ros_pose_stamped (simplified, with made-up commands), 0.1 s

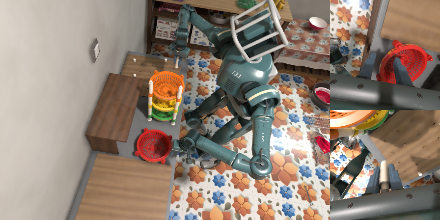R 319 -233 274, 0 -1 -100, 72 -70 1, 19. L 460 278 128, 23 -7 -97, 92 -32 24, 40. Base. Camera 713 675 1219, -20 -52 -83, -96 25 8
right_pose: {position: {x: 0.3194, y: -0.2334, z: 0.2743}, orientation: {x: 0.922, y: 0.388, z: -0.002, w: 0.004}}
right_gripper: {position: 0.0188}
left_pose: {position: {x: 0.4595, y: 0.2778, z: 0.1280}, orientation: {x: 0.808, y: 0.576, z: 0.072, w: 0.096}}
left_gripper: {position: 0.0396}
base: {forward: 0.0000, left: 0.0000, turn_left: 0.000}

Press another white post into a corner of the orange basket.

right_pose: {position: {x: 0.3242, y: -0.1886, z: 0.3103}, orientation: {x: 0.922, y: 0.388, z: -0.002, w: 0.001}}
right_gripper: {position: 0.0000}
left_pose: {position: {x: 0.4595, y: 0.2781, z: 0.1285}, orientation: {x: 0.808, y: 0.576, z: 0.072, w: 0.096}}
base: {forward: 0.0001, left: 0.0001, turn_left: 0.000}
